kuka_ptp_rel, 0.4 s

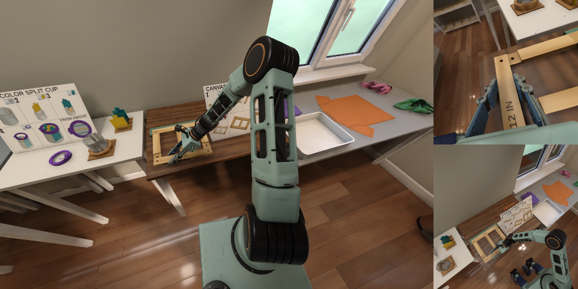R joints 13 48 28 112 -128 -34 -135, 452 282 26, -7 72 -69, 100 9 0, 39. Torso joints 361. Base. Camera -4 123 643, 63 -10 -77, -16 -99 0

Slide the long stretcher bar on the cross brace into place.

PTP_REL {A1 -0.89, A2 0.51, A3 -0.88, A4 -1.96, A5 -0.81, A6 -1.06, A7 1.25}
GRIP(0.3)
